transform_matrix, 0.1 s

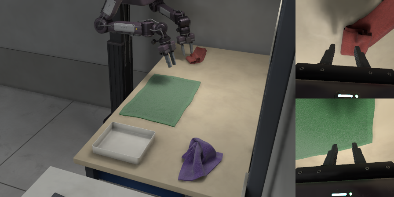R 375 -256 933, 37 -7 -93, 17 98 -1, 34. L 343 104 863, 20 0 -98, 69 71 14, 46. Base. Camera 1020 -1910 1737, -38 78 -50, 90 44 0
right matrix: -0.913 0.173 0.368 0.375 0.158 0.985 -0.070 -0.256 -0.375 -0.006 -0.927 0.933; gripper: 0.034
left matrix: -0.694 0.691 0.202 0.343 0.705 0.709 -0.004 0.104 -0.146 0.140 -0.979 0.863; gripper: 0.046
base: 0.000 0.000 0.000

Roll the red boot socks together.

right matrix: -0.914 0.173 0.368 0.375 0.158 0.985 -0.070 -0.256 -0.374 -0.006 -0.927 0.933
left matrix: -0.667 0.720 0.193 0.350 0.733 0.681 -0.007 0.105 -0.136 0.137 -0.981 0.834
